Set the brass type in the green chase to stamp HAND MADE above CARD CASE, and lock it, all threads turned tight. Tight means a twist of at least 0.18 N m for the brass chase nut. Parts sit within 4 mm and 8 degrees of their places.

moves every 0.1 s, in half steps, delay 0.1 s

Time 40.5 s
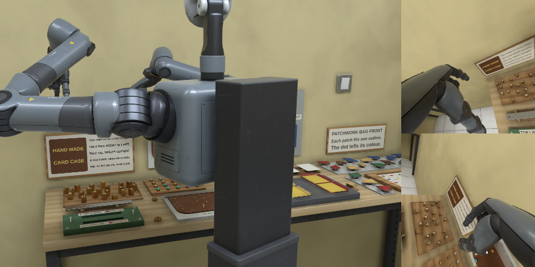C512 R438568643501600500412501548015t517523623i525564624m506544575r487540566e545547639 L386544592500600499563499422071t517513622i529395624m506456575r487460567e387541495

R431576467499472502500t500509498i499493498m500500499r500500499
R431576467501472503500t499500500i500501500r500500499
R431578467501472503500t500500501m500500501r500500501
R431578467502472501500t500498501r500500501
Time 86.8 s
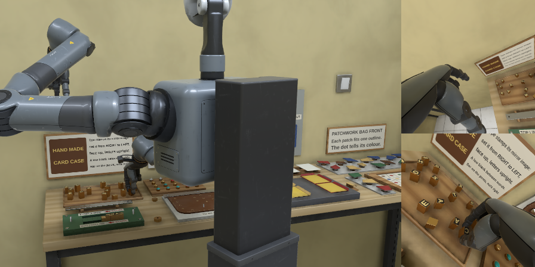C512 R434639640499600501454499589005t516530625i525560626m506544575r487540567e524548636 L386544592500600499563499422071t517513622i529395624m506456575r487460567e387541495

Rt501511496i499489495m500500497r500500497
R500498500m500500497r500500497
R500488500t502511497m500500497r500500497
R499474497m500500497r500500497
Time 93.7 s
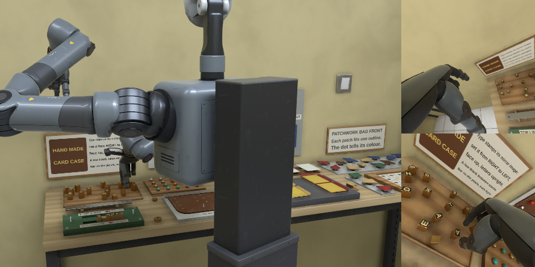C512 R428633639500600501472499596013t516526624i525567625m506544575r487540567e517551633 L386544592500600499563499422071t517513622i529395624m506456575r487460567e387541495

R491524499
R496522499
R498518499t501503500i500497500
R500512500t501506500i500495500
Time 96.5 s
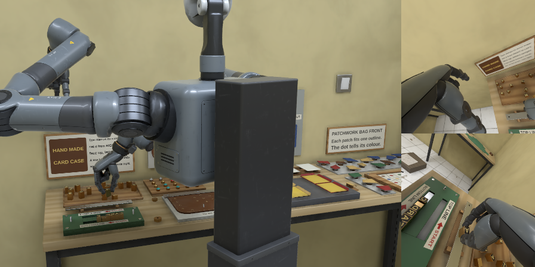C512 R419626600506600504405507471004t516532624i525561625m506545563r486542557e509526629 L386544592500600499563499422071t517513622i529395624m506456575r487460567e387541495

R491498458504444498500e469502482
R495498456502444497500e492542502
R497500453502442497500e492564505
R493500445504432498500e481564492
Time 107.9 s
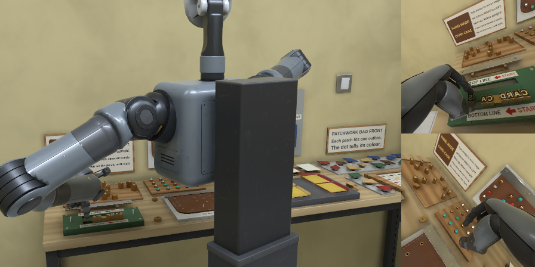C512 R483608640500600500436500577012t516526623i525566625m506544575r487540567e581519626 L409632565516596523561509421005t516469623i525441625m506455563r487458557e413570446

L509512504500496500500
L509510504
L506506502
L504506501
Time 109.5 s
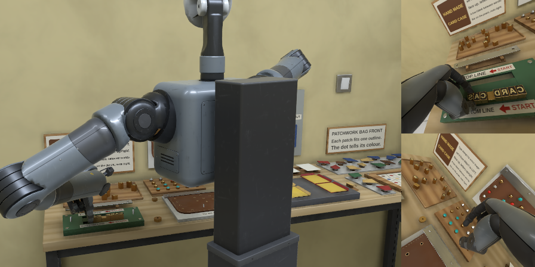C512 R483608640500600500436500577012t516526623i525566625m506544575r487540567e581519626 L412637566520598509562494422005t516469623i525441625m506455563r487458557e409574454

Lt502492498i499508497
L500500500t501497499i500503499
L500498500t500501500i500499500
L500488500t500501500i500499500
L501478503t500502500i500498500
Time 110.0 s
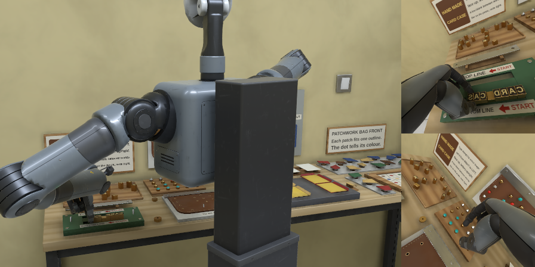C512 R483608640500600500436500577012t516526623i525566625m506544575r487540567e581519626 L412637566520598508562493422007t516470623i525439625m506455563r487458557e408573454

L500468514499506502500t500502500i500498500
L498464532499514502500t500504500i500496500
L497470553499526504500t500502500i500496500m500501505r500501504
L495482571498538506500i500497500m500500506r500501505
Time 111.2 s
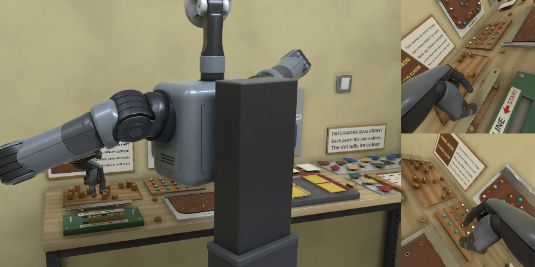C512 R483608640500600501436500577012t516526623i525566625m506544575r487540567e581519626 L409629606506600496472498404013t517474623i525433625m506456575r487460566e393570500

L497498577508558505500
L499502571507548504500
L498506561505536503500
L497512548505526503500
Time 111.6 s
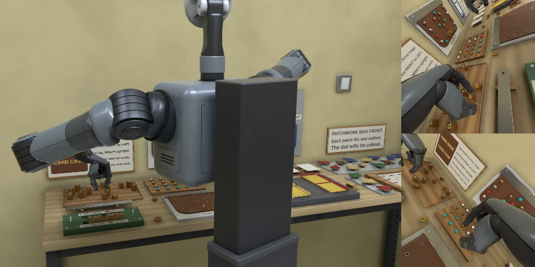C512 R483608640500600500436500577012t516526623i525566625m506544575r487540567e581519626 L409629622502600499437501422013t517474623i525433625m506456575r487460566e397570520

L498514529503516502500
L498514513502508501500
L498510503
hold
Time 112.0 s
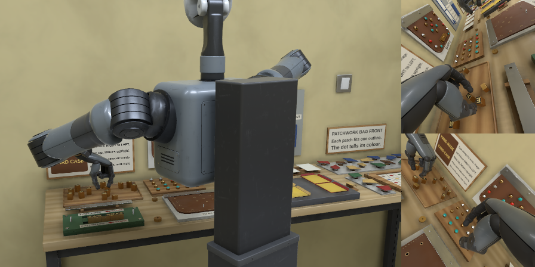C512 R483608640500600500436500577012t516526623i525566625m506544575r487540567e581519626 L408632628501600500429501429013t517474623i525433625m506456575r487460566e400570527

L500500500
hold
L500502500
L504506498
L506514494
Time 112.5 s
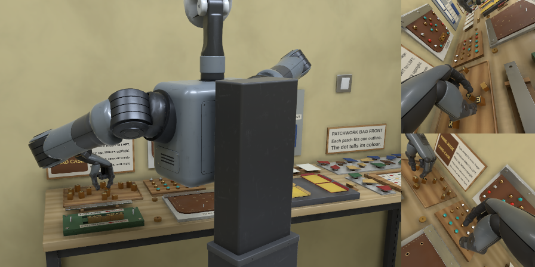C512 R483608640500600500436500577012t516526623i525566625m506544575r487540567e581519626 L408633628501600501429501429013t517474623i525433625m506456575r487460566e400571526

L506522494501500503500
L505526496
L503524499
L500518500500498500500t500498500i500503500
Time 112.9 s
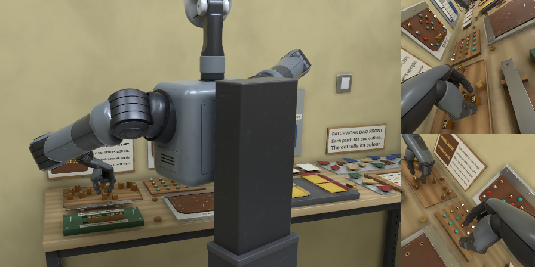C512 R483608640500600500436500577012t516526623i525566625m506544575r487540567e581519626 L410637627500600501429501429013t517474623i525433625m506456575r487460566e401573526

L500512500t500496500i500505500
Li500505500
Lt500497500i500505500
L500500500t500497500i500505500
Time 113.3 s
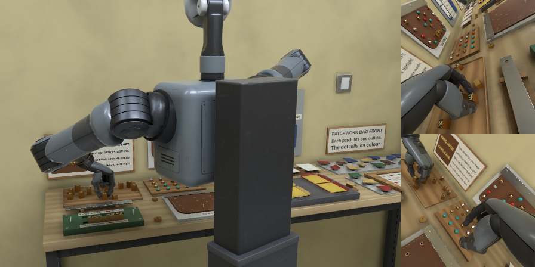C512 R483608640500600500436500577012t516526623i525566625m506544575r487540567e581519626 L410640627500600501430501429007t517471623i525438625m506456575r487460566e402573526

Lt500501500i500501499
Lt501497499i500504498m500500499
Lt501492498i500508497m500500497r500500497
L501498498t501490497i499509497
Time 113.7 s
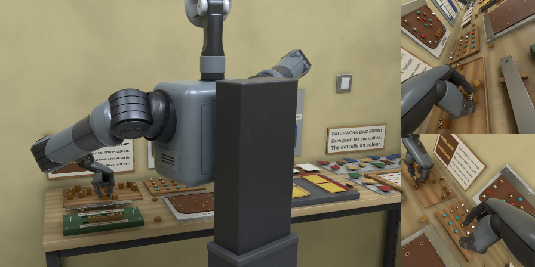C512 R483608640500600500436500577012t516526623i525566625m506544575r487540567e581519626 L410640627500600501430501429006t517470623i525440624m506456574r487460566e402573526

L501488498m500500497r500500497
L501476498i499509497m500500497r500500497e490484493
L500456493502496501500m500500497r500500497
L497444479500490500500t502492498m500500497r500500497
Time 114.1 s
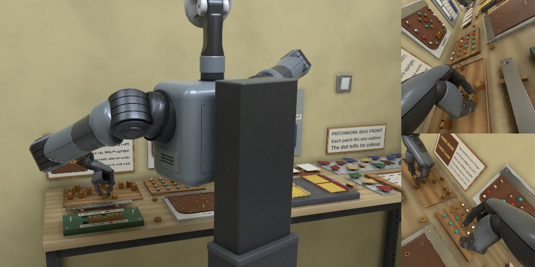C512 R483608640500600500436500577012t516526623i525566625m506544575r487540567e581519626 L410636627500600501430501429004t516469623i525440624m506456570r487460562e399571524

L495450453502474497500m500500497r500500497
L493464426503458495500
L494482403503444495500m500500497r500499498
L494492396504434493500
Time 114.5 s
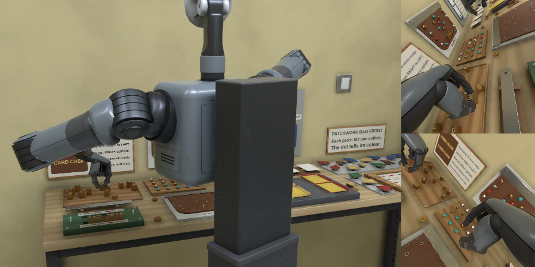C512 R483608640500600500436500577012t516526623i525566625m506544575r487540567e581519626 L408627616501600503449503414005t516469623i525440624m506456567r487460559e392568503

L498500396507428493500
L500502402509428494500m500499498r500499499
L500502402508426495500
L500502402508426495500e555536386
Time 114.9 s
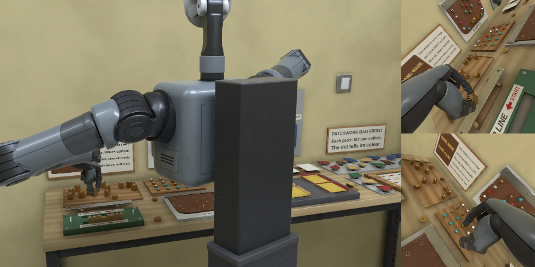C512 R483608640500600500436500577012t516526623i525566625m506544575r487540567e581519626 L408626594502600509499509400005t516469623i525440624m506455564r487458557e396570474

L498504403508432498500
L497506405507436500500
L495512416504448501500
L496518428503460502500
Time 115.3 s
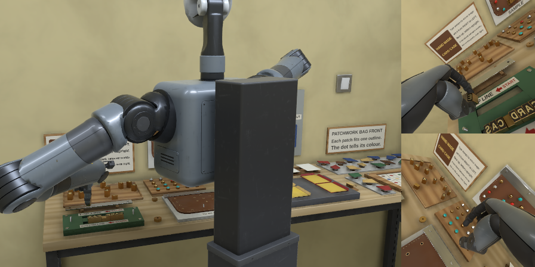C512 R483608640500600500436500577012t516526623i525566625m506544575r487540567e581519626 L408626574498599515546514412005t516469623i525441624m506455563r487458557e410576454

L497526450502472501500
L497530467500482500500
L496526483499490502500
L497520493
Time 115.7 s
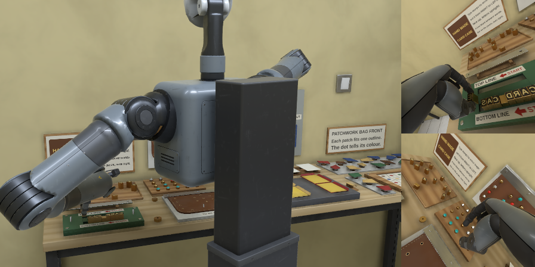C512 R483608640500600500436500577012t516526623i525566625m506544575r487540567e581519626 L407631564495599516560516422005t516469623i525441624m506455563r487458557e417579448

L498512499
hold
hold
hold
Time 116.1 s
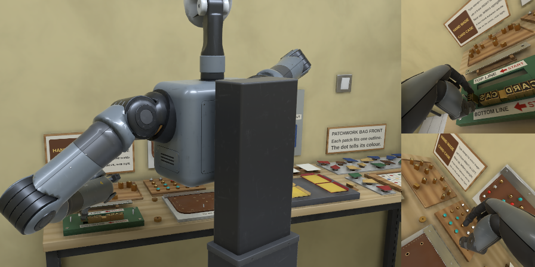C512 R483608640500600500436500577012t516526623i525566625m506544575r487540567e581519626 L407633564494599515561516422005t516469623i525441624m506455563r487458557e417580448

L506504502501496498500
L511508502501494498500
L511508502498494499500
L504506501
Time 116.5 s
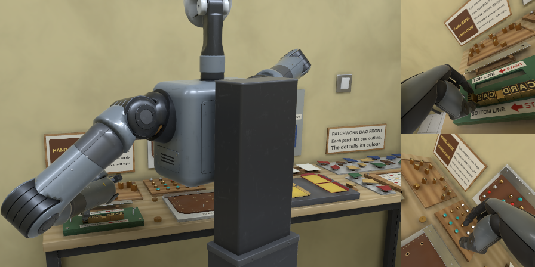C512 R483608640500600500436500577012t516526623i525566625m506544575r487540567e581519626 L409634564494599515564515425005t516469623i525441624m506455563r487458557e419582449

L502506501500500500500
L501506498
L501504496
L501502496
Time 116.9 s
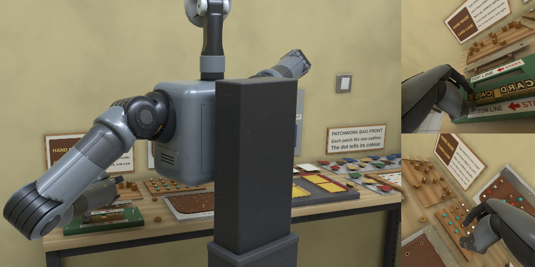C512 R483608640500600500436500577012t516526623i525566625m506544575r487540567e581519626 L409636564494599515564515425005t516469623i525441624m506455563r487458557e420583448

L499504502494500498500
L499506504486500496500
L498506506483500494500
L498504506483500494500
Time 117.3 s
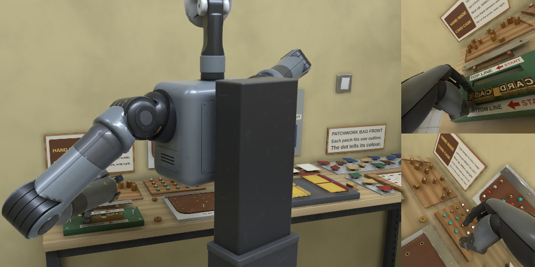C512 R483608640500600500436500577012t516526623i525566625m506544575r487540567e581519626 L409637564497600507564508424005t516469623i525440624m506455563r487458557e416583452

L501502506486500496500
L502502504492500497500
hold
Lt502493499i499507498r500499500
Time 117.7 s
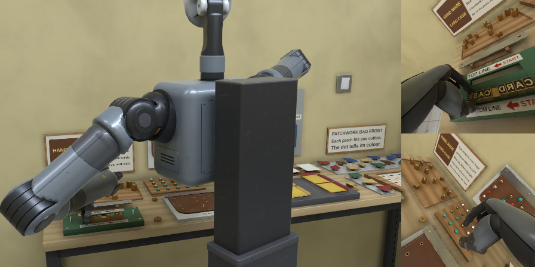C512 R483608640500600500436500577012t516526623i525566625m506544575r487540567e581519626 L409637565499600501564501423005t516469623i525440624m506455563r487458557e414584456

L500498500t501498500i500502500
L500496500t500501500i500499500r500501500e493494503
L500486500t500501500r500501500
L499476504t500502500i500499500
L490464522500496500500t500502500i500498500
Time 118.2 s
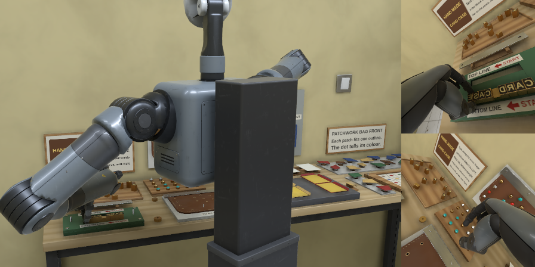C512 R483608640500600500436500577012t516526623i525566625m506544575r487540567e581519626 L409635565499600501564501423008t516471623i525439625m506455563r487458557e413583456

L479460543500490500500t500502500
L463472571500480500500i500496500m500501505r500501504
L454486592500472500500i500496500m500500506r500501505
L451494601500466500500t500501500m500500506r500502506e487538626
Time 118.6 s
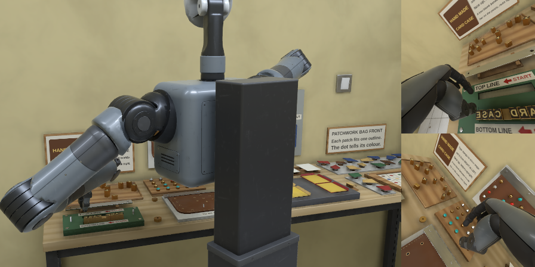C512 R483608640500600501436500577012t516526623i525566625m506544575r487540567e581519626 L403629576499600501572501431011t516473623i525436625m506456566r487459559e409590472

L450496603500462500500t501501500m500500506r500500506e491526630
L450496603502458501500m500501505r500500504
L451498601502458501500m500501504
L451498601502458501500m500500502r500500501
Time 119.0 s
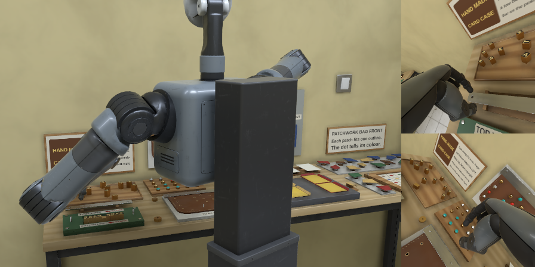C512 R483608640500600500436500577012t516526623i525566625m506544575r487540567e581519626 L392629599500600500589500454012t517474623i525433625m506456573r487460566e409594501

L450498603502458501500
L450500603501460503500e519464632
L450502599501466503500e524450625
L456506586502472501500
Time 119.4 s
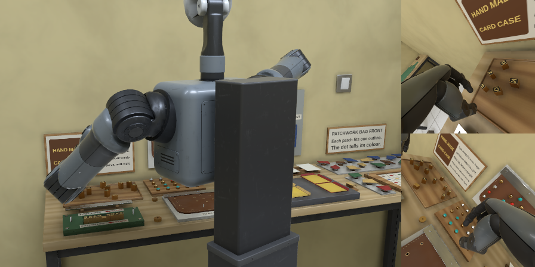C512 R483608640500600500436500577012t516526623i525566625m506544575r487540567e581519626 L382629621499600499598500482012t517474623i525433625m506456575r487460566e414587529

L465512568502480501500
L477518542503490502500
L487520520503496502500
L492516505502498501500
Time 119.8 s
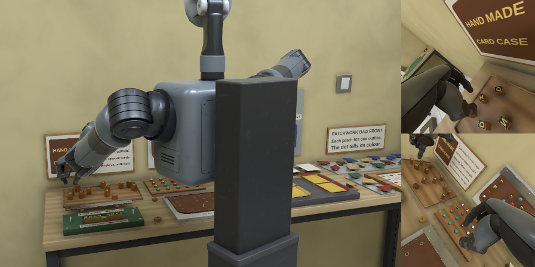C512 R484608640500600500436500577012t516526623i525566625m506544575r487540567e581519626 L376631634499600500600501494012t517474623i525433625m506456575r487460566e420580543

hold
hold
hold
L501506503
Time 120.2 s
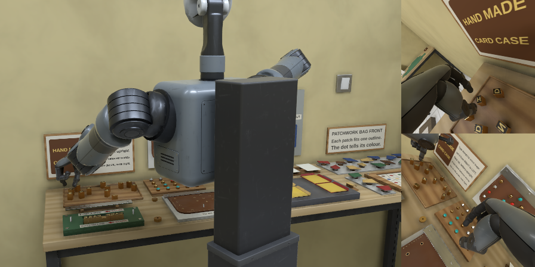C512 R483608640500600500436500577012t516526623i525566625m506544575r487540567e581519626 L375633634499600500600501495012t517474623i525433625m506456575r487460566e420580544

L500512507
L501520510
L500526507498498499500
L499526504
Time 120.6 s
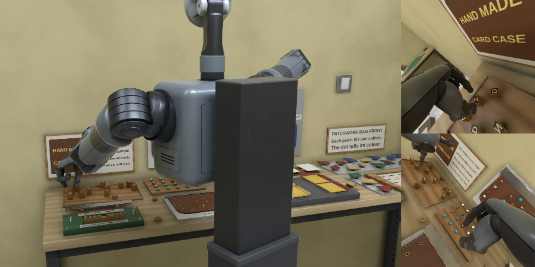C512 R483608640500600500436500577012t516526623i525566625m506544575r487540567e581519626 L375636635499600500600501495012t517474623i525433625m506456575r487460566e423579547

L501518503t500499500i500502500
L500510500t500496500i500504500
Li500504500
L498502499i500505500
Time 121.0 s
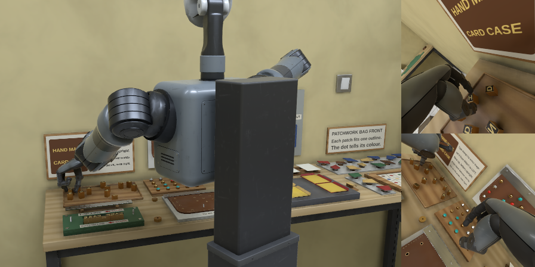C512 R483608640500600500436500577012t516526623i525566625m506544575r487540567e581519626 L375640636499600499600501496009t517472623i525436625m506456575r487460566e424579548

Lt500497500i500505500
L500500500t500502500i500505500
Lt500499500i500502499
Lt501495499i500505498m500500499r500500499
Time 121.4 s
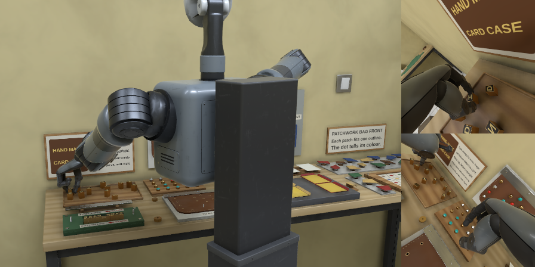C512 R483608640500600500436500577012t516526623i525566625m506544575r487540567e581519626 L375640636499600499600501496007t517472623i525440625m506456575r487460566e424579548

L500498500t501489498i499507497m500500497r500500497
L500488500t501489497i499508497
L503474499i499509497m500500497r500500497
L507454493500502500500i499510497m500500497r500500497
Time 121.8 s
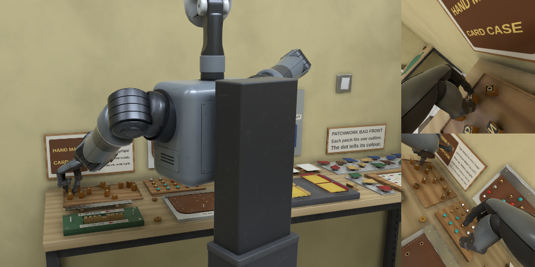C512 R483608640500600500436500577012t516526623i525566625m506544575r487540567e581519626 L375638636499600499600501495004t516469623i525440625m506456572r487460564e424579547

L519442481500508500500m500500497r500500497
L543448459501516503500m500500497r500500497e471548431
L566466435502524504500e479570408
L577482422504532505500m500500497r500499497e484570392
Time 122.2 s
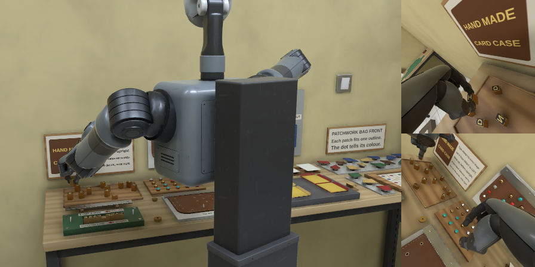C512 R483608640500600500436500577012t516526623i525566625m506544575r487540567e581519626 L382628630498600500599502487004t516469623i525441625m506456568r487460560e418588534

L584494419503538507500e487558389
L586502420503542507500t503490498m500500497e489546388
L586504420504544505500r500499499e492534387
L585504421504546505500e495522387
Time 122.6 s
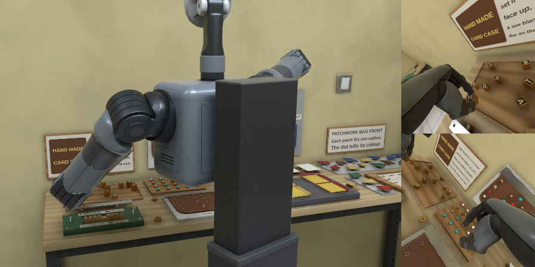C512 R483608640500600500436500577012t516526623i525566625m506544575r487540567e581519626 L399626613494600505591508460005t516469623i525441625m506456565r487459557e415598509

L586504420504546505500m500499499r500499499e495512390
L584504419505542503500e497502391
L583506420503538502500e500494397
L576512430503532502500e506490411
